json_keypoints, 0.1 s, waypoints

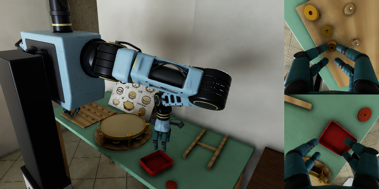R 323 -241 113, 0 0 -100, -92 -39 0, 56, tips 19 -36 131, 19 36 131, -19 35 131, -19 -36 131. L 259 473 33, 0 0 -100, 95 -32 0, 17, tips 19 17 130, 19 -16 130, -19 -15 129, -19 14 129. Base. Camera -268 -658 651, 68 62 -38, 67 -74 0
{"right": {"points": [323.6, -241.0, 232.7, 358.0, -226.5, 112.6, 288.4, -256.0, 112.9], "thumb": [18.6, -36.1, 130.7], "index": [18.6, 35.7, 131.0], "middle": [-18.6, 35.5, 130.8], "ring": [-18.6, -35.8, 131.1]}, "left": {"points": [259.5, 473.0, 153.0, 276.8, 466.6, 33.0, 241.9, 478.5, 33.0], "thumb": [18.8, 17.2, 129.5], "index": [18.6, -15.8, 129.6], "middle": [-18.6, -14.8, 128.8], "ring": [-18.6, 14.4, 129.1]}, "base": [0.0, 0.0, 0.000]}

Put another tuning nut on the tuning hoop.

{"right": {"points": [323.7, -241.1, 232.6, 357.9, -227.1, 112.3, 288.4, -256.5, 112.9], "thumb": [18.6, -36.3, 130.7], "index": [18.6, 35.6, 131.0], "middle": [-18.6, 34.7, 130.9], "ring": [-18.6, -34.9, 131.1]}, "left": {"points": [259.5, 473.1, 153.1, 278.8, 466.1, 33.1, 240.1, 479.2, 33.1], "thumb": [18.8, 21.2, 130.5], "index": [18.6, -19.8, 130.6], "middle": [-18.6, -14.8, 130.8], "ring": [-18.6, 13.4, 131.1]}, "base": [0.1, -0.2, 0.000]}
